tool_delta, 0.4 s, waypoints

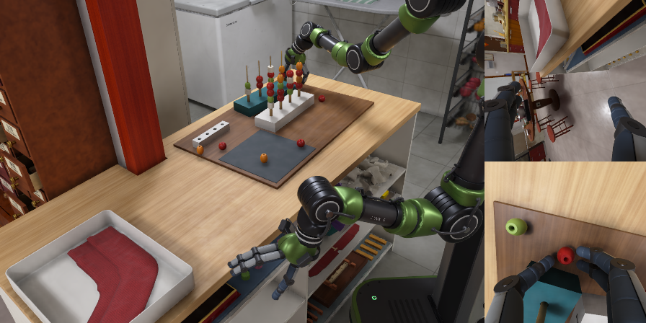R 182 821 1817, 0 100 0, 94 0 -35, 32, tips 0 -25 145, 12 25 146, -12 24 146. L -13 759 659, -78 60 -20, 58 80 15, 126, tips 0 75 145, 12 -74 147, -12 -74 147. Base. Camera 861, -3 56 83, 100 6 0

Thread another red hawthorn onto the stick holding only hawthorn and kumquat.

R500501504500500500502t500499500i500500500m500501500 L500500500500500500500 B500500500
